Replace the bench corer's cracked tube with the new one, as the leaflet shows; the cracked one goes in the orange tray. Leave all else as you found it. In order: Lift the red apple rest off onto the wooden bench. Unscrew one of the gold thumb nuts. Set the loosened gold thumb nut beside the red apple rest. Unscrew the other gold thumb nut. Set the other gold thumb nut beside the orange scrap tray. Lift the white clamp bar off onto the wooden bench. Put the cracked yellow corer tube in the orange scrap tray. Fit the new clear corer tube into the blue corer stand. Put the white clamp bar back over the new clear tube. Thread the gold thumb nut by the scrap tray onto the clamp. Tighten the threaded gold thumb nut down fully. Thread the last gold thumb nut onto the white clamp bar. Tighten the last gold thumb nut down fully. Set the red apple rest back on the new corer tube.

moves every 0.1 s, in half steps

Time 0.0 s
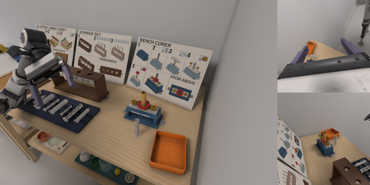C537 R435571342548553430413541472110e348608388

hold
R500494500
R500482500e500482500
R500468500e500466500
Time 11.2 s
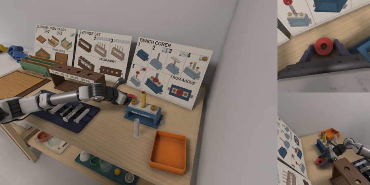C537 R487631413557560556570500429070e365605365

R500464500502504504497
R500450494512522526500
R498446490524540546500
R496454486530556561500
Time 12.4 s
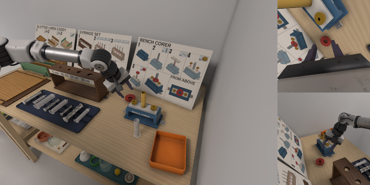C537 R484611398531590530420542457048e375548376

R507484464509594549497
R511484465507596545500
R514482468505596541496
R519484471500598537500
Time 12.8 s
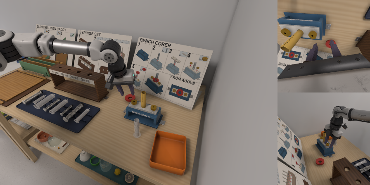C537 R486607391518597517404513524041e385543375

R522486474497600534496
R525488474493602530500
R527492473491598526500
R525508477490578518500
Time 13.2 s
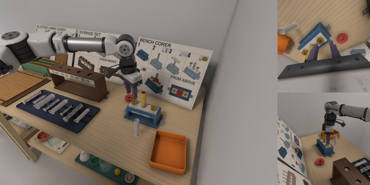C537 R491605386505600505437500577037e398544374

R520522483493554512500
R511524491496528507500
R505518497499510502500
R500512500
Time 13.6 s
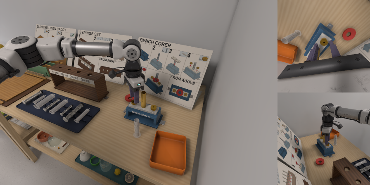C537 R493610383500600500459500591037e404547374

R499508502
hold
R500502500
hold
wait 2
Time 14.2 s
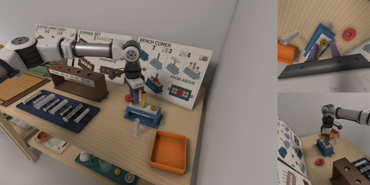C537 R493611383500600500458500591037e404548374

R500508500500500500497
R500516500
R500522500
R500520500
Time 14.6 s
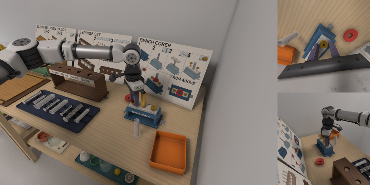C537 R493613383500600500458500591034e404549374

R500512500
hold
hold
R500500500500500500484
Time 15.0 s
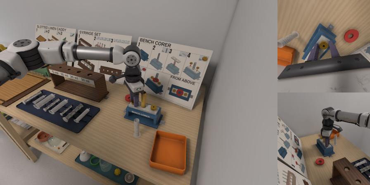C537 R493615383500600500458500591027e404550374

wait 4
R500500500500500500490
hold
hold
R500500500500454500500
R500500500500408500500
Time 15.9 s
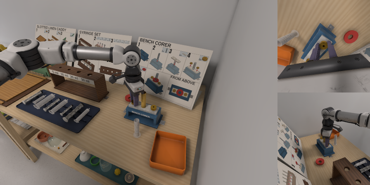C537 R493615383500600500455500589025e404550374

R501500498500388500500
R501500498498386499500
R501500498498388499500
R501500498498388499504
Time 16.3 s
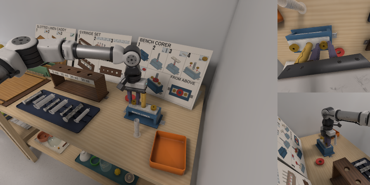C537 R493615384500600500402500518025e404547374

R501500498498388499500
R503500497498386499500
R503500497498386499500
R504500498500388497500
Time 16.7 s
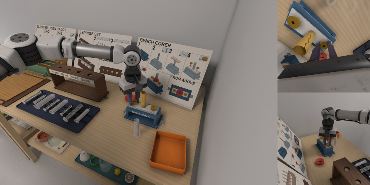C537 R493615384499600500421499439025e404545373

R504500498500388497500
R504500498500388497500
R504500498500386497500
R506500500500386497500
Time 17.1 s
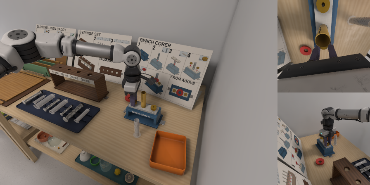C537 R492615383499600500481500402025e405541372

R506500500500388497500
R506500500500388497500
R504500501500388497500
R504500501501386498500
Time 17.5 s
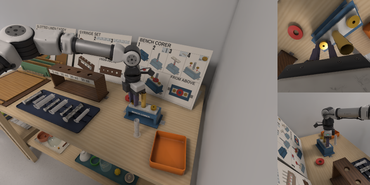C537 R492615383499600500568500427025e406538371

R504500501501386498500
R504500501501388498500
R504500501501388498500
R503500503500386497500e503490497
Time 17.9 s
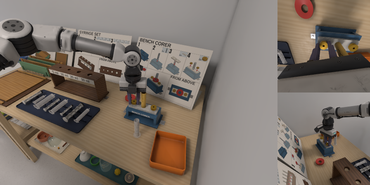C537 R493615383499600500600501502025e407534369

R503500503500386497500
R503500503500388497500e501494498
R502500501500388500500e497506503
R502500501500394500510
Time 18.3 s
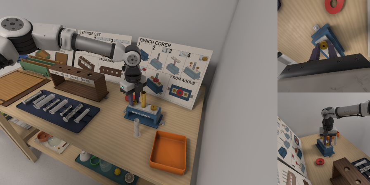C537 R493615383500600500573500568025e407533369

R502500501501430498509
R502500501501478498500
R500500500500540500500
R499500502500588500500
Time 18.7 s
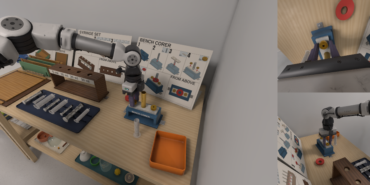C537 R493615383500600500551500586034e407533369

R500500500500608500500
R499500502502612501500
R500500500502614501500
R500500500500614500500
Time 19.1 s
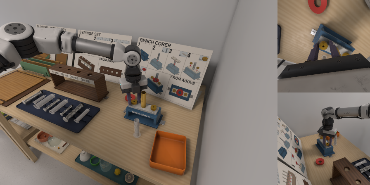C537 R493615383500600500598500521034e406537371

R500500500500612500500
R500500500500612500500
R500502500500612500500
R500500500500612500500
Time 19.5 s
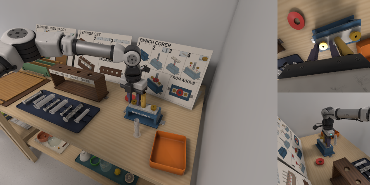C537 R493615383500600500581500442034e405541372

R500500500502614501500
R500500500501614498500
R500500500500612500500
R500500500500612500500
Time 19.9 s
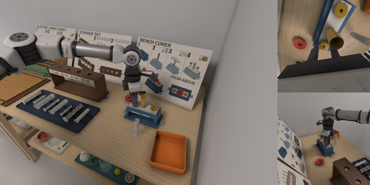C537 R493615383500600500511500401034e404545373

R501500498502612501500
R499500502502612501500
R500500500500614500500
R500502500500614500500
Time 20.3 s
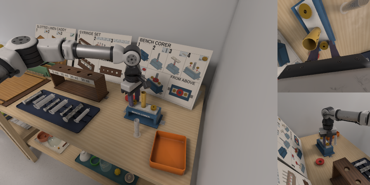C537 R493615383500600500434500425034e404548374

R500500500500612500500
R500500500502612501500
R500500500502612501500
R500500500500614500500
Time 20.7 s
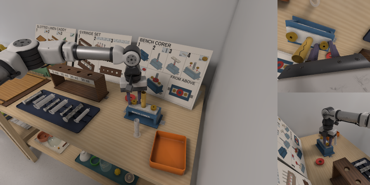C537 R493615383500600500400500499034e404550374

R500500500500614500500
R500500500502612501500
R500500500502612501500
R500500500500606500487
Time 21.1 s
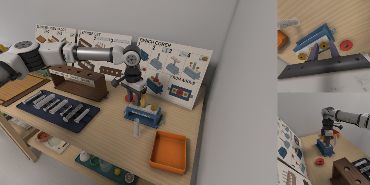C537 R493615383500600500432500574034e404552374

R500500500500568500500
R500500500500528500500
hold
hold
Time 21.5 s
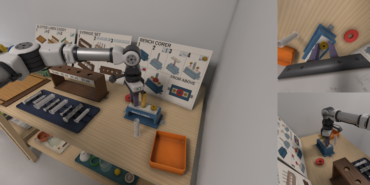C537 R493615383500600500458500591026e403553375

R500500500500500500500
hold
R500500500500500500493
R500500500500500500504
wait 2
R501500498500454500500
R501500498500406500500
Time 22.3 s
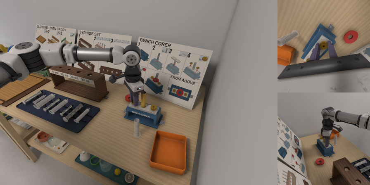C537 R493615383500600500455500589026e403552374

R501500498500388500500
R501500498500388500500
R501500498498388499500
R501500498498388499500
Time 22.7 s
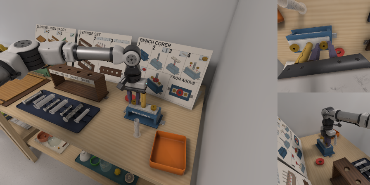C537 R493615384500600500402500518026e404550374

R501500498498388499500
R501500498498388499500
R501500498498386499500
R504500498498386499500
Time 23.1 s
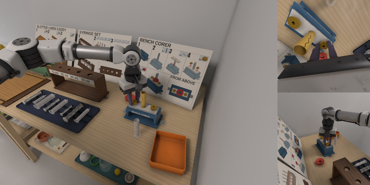C537 R493615383500600500420500439026e404548374

R504500498501388498500
R504500498501388498500
R503500500500386497500
R503500500500386497500
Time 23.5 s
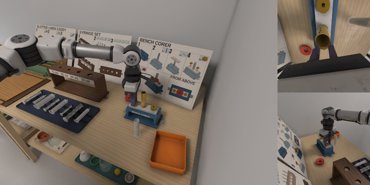C537 R493615383499600500481500402026e404546373

R503500500498388499500
R503500500498388499500
R503500500500388500500
R501500498500388500500
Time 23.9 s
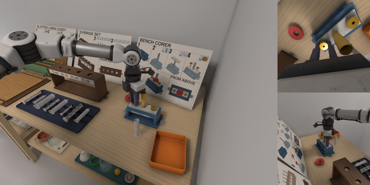C537 R493615383500600500560500420025e405543373

R501500498500386500500
R501500498500386500500
R501500498498388499500
R503500500500388497500
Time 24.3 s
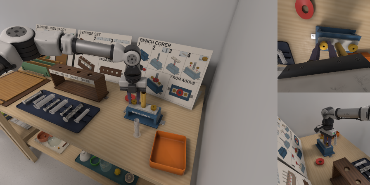C537 R493615383500600500600500502025e405539371

R503500500500386500500
R503500500500386500500
R503500500498388499500
R503500500500396497510
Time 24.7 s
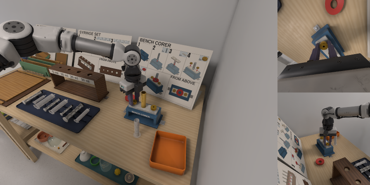C537 R493615383500600500573500568025e406535370

R503500500501432498509
R503500500500478500500
R503500500500538500500
R503500500500588500500
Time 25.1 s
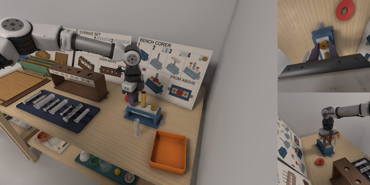C537 R493614383500600500551500586035e407534369

R499500502500610500500
R500500500500614500500
R500500500500612500500
R500502500500612500500
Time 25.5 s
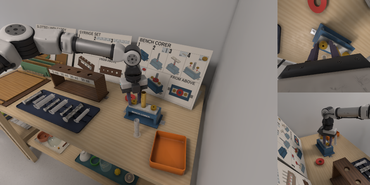C537 R493614383500600499598500521034e406538371

R499500502503614500500
R500500500501614498500
R500500500500612500500
R499502502502612501500
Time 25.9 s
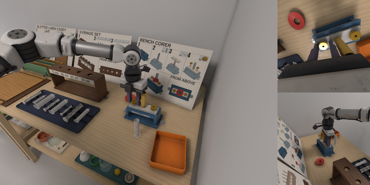C537 R493614383500600500581500442034e405542372

R500500500502612501500
R500500500500612500500
R500500500500612500500
R500500500500614500500
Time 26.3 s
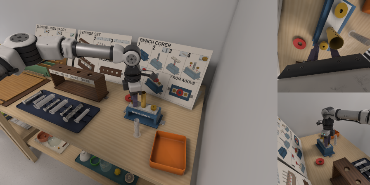C537 R493615383500600500512500401034e404545373

R500500500502614501500
R500500500502612501500
R501500498500612500500
R500500500500612500500
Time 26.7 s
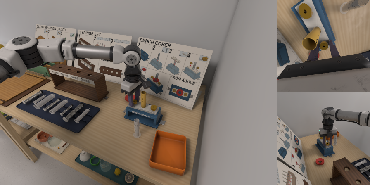C537 R493615383500600500434500425034e404548374

R500500500500614500500
R500500500502614501500
R500500500502612501500
R500500500500612500500
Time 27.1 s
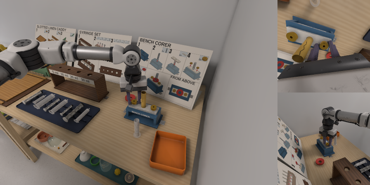C537 R493614383500600500400500499034e404550374

R500500500500612500500
R500500500502612501500
R500502500502614501500
R500500500500606500487
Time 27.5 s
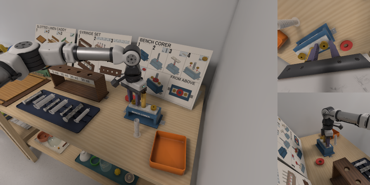C537 R493615383500600500432500574034e404552374

R500500500500568500500
R500500500500528500500
hold
hold
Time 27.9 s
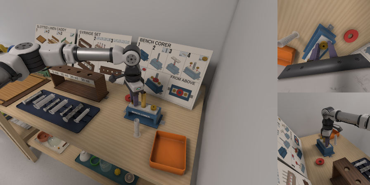C537 R493615383500600500458500591026e403553375

R500500500500500500500
hold
R500500500500500500493
R500500500500500500504
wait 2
R501500498500454500500
R501500498500408500500
R501500498500388500500
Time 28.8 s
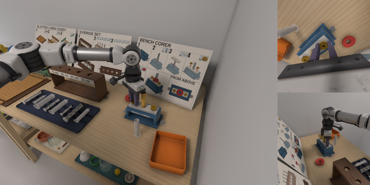C537 R493615383500600500431500573026e403552374

R501500498500388500500
R501500498498388499500
R501500498498386499500
R501500498498386499500
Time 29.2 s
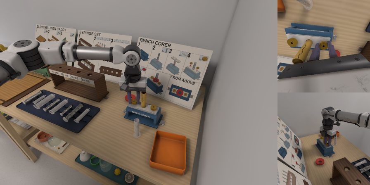C537 R493615384500600500400500508026e404550374

R501500498498388499500
R503500500498388499500
R503500500498388499500
R504500498500386497500
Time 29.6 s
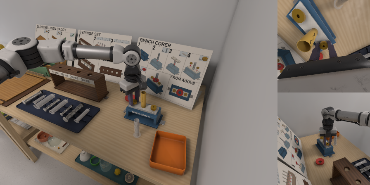C537 R493615383500600500435500424026e404548374

R504500498501386498500
R503500500500388500500
R503500500500388497500
R503500500500388497500
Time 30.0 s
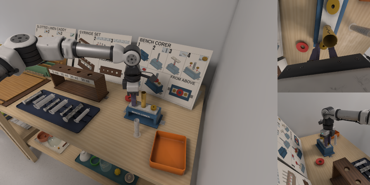C537 R493614383499600500502500400026e404545373

R504500501498386499500
R504500501500386500500
R504500501501388498500
R504500501501388498500
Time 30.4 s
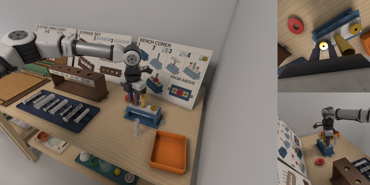C537 R493614383499600500582500443026e405542372

R503500500500386497500
R503500500500386497500
R502500501500388500500
R502500501500388500500
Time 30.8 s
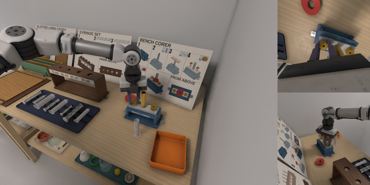C537 R493614383500600500597500522026e405538371

R502500501500386497500
R503500500498386499500
R503500500500394500510
R502500501500432500508
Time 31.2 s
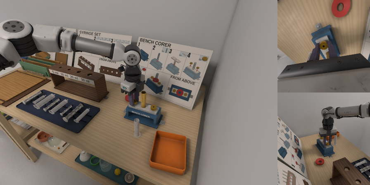C537 R493614383500600500550500587026e407534370

R502500501500480500500
R502500501501540498500
R500500500500588500500
R498500499500608500500
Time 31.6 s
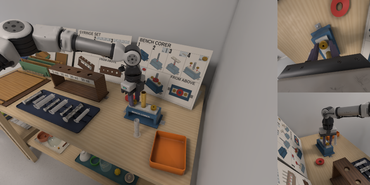C537 R493614383500600500567500575034e406535370

R499500502500612500500
R500500500500614500500
R500500500502614501500
R500500500502612501500
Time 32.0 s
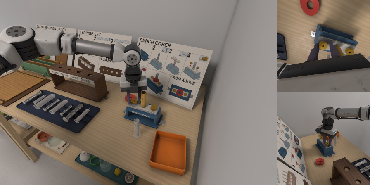C537 R493614383500600500600500500034e405540372

R500500500500612500500
R500500500500612500500
R499500502500612500500
R500500500500614500500
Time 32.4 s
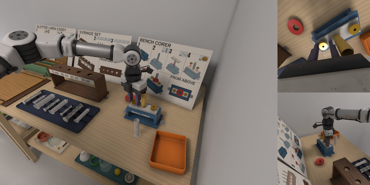C537 R493614383500600500568500426034e405543373

R500500500500614500500
R500502500500612500500
R500500500500612500500
R500500500501612498500
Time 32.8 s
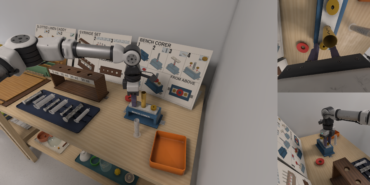C537 R493614383500600500490500400034e404546373

R500500500501612498500
R500500500502614501500
R500500500502614501500
R500500500502612501500
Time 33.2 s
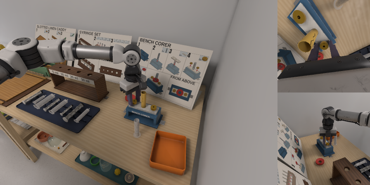C537 R493614383500600500420500441034e404549374

R500500500500612500500
R501500498500614500500
R500500500502612501500
R500500500502612501500
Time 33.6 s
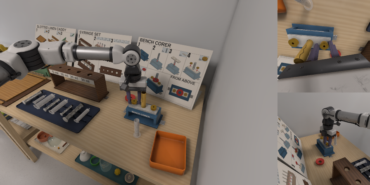C537 R493614383500600500402500520034e403551374

R500502500502614501500
R500502500500614500500
R500500500500604500488
R500498500500568500500
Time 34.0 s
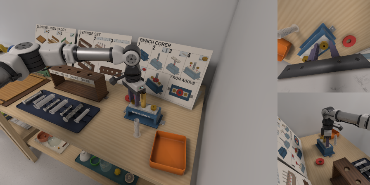C537 R493614383501600500447500585034e403553375

R500500500502528501500
hold
R500500500500502500493
hold
